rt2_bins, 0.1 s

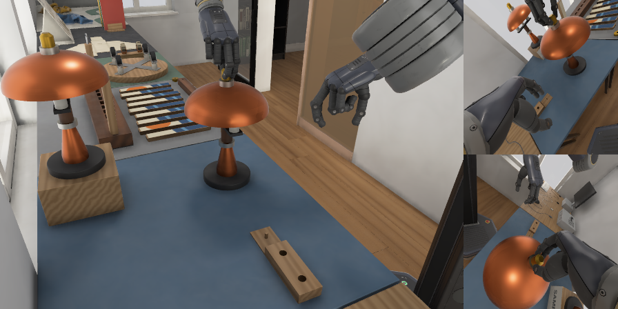R 553 26 1079, 0 0 -100, -54 84 0, 17, tips 14 30 124, 23 63 126, 6 62 125, -10 40 61, -21 39 56. L 295 142 1033, 0 0 -100, -98 -20 -1, 55, tips 15 -12 124, 24 -82 126, 6 -82 126, -10 -40 66, -22 -39 59. Base. Camera 379 851 1348, 16 -85 -51, -98 -19 0

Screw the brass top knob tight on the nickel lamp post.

0 128 128 128 128 128 128 249 128 128 128 128 128 128 128 128 128 128 128 127 128 128 128 128 128 128 128 128 128 107 128 128 128 128 128 128 128 128 128 128 128 128 128 128 128 128 128 128
